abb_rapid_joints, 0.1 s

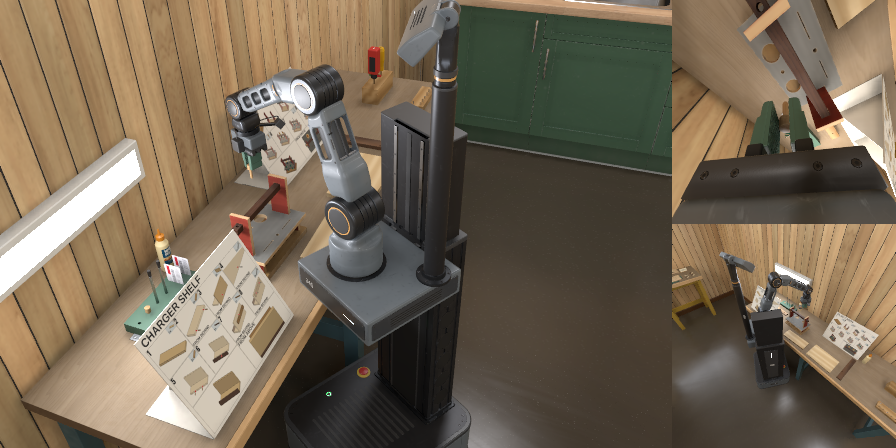R joints 82 14 107 -1 62 -87, 115 -408 294, -1 3 -100, -9 99 3, 14. Torso joints 561. Base. Camera 844 1057 1305, -45 -65 -61, -80 59 -5
MoveAbsJ [82.0,13.6,106.7,-0.6,61.7,-87.1], vmax, fine, tool0;
g_MoveTo 14.5;
Set_torso [560.9];
Set_base [0.0,0.0,0.0];

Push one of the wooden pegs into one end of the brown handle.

MoveAbsJ [89.1,14.5,105.1,-1.2,61.5,-100.9], vmax, fine, tool0;
g_MoveTo 0.4;
Set_base [0.1,0.0,0.0];
